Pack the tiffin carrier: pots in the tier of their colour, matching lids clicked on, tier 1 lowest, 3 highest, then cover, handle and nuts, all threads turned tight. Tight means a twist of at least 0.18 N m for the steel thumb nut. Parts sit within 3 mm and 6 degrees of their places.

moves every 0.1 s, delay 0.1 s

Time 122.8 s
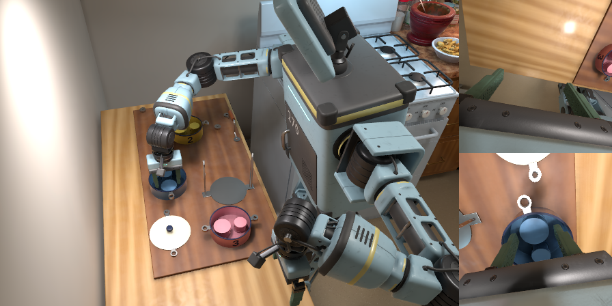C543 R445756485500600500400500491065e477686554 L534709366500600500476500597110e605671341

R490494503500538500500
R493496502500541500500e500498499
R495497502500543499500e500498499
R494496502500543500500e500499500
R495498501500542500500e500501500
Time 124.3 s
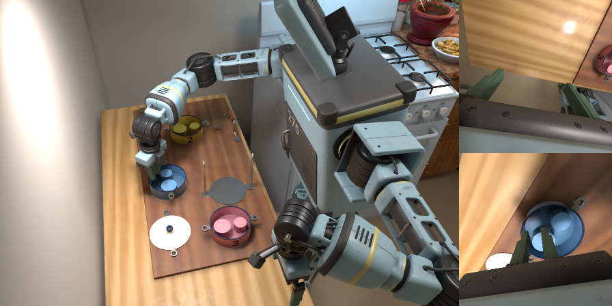C543 R436752489500600500561500579021e477687553 L534709366500600500476500597110e605670341

R494498501499543500500e500501499
R493498502499542500500e500501499
R492497503500541500500e500500498
R490497504500533499500e499499496
R487496504500523500500
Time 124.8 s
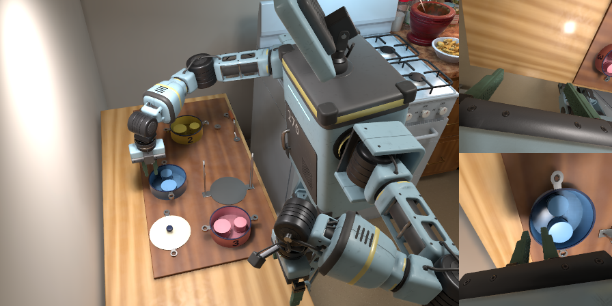C543 R432750490500600500599500516021e477687552 L534709366500600500476500597110e605670341

R491496502500512500500
R497499501
hold
hold
R501510501
R501521501
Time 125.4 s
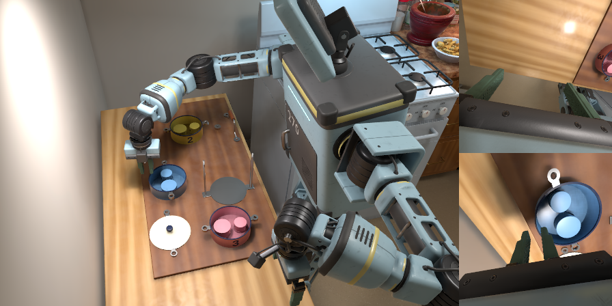C543 R429750491500600500600500506021e477687551 L534709366500600500476500597110e605670341

R501528500
R500527499
R500522500
R500514500
R500506500
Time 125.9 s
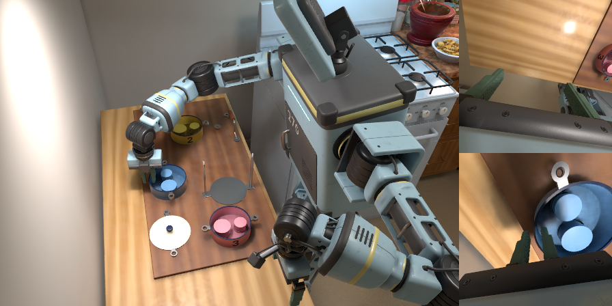C543 R430763491500600500600500506021e478694549 L534709366500600500476500597110e605671341

R500502500
hold
R500500500500500500479
hold
R500500500
hold
